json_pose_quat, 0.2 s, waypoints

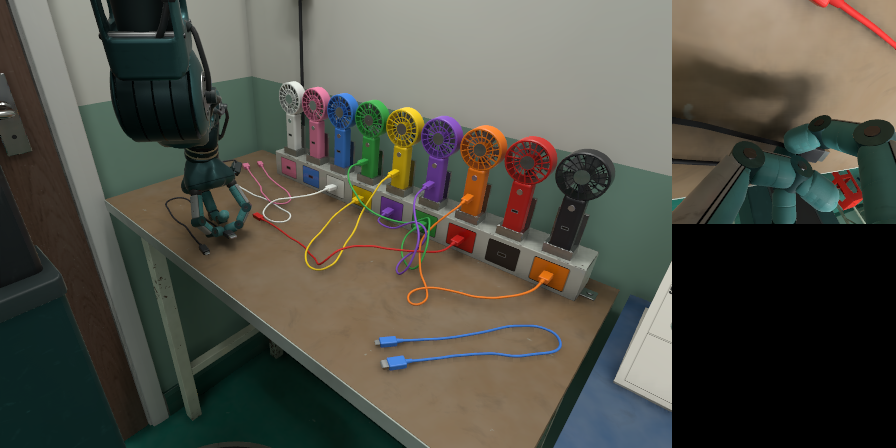R 251 195 11, -7 -43 -90, -15 -89 43, 15, tips 0 30 104, 8 5 135, -8 5 133. Base. Camera -111 -419 439, 64 58 -50, 68 -73 1
{"arm": {"position": [0.251, 0.195, 0.011], "rotation": [0.221, 0.972, -0.080, -0.020], "gripper": 0.015, "thumb": [0.000, 0.030, 0.104], "index": [0.008, 0.005, 0.135], "middle": [-0.008, 0.005, 0.133]}, "base": [0.000, 0.000, 0.000]}

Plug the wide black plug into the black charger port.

{"arm": {"position": [0.257, 0.187, 0.041], "rotation": [0.220, 0.972, -0.079, -0.020], "gripper": 0.001, "thumb": [0.000, 0.029, 0.105], "index": [-0.004, -0.002, 0.124], "middle": [0.005, -0.002, 0.122]}, "base": [0.000, 0.000, -0.001]}
